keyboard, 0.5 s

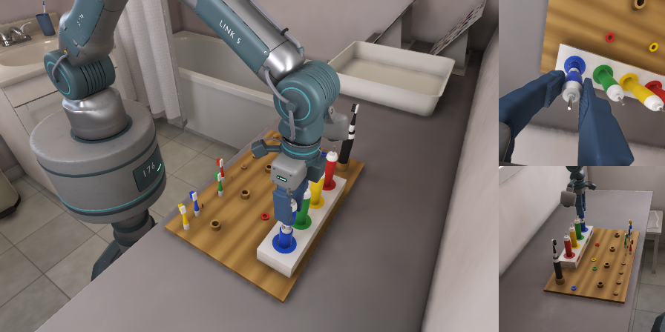R 87 452 404, 2 100 2, 56 -3 83, 27. Camera 616, 0 65 76, 100 0 0

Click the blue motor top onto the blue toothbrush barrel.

> a1 f10 x27
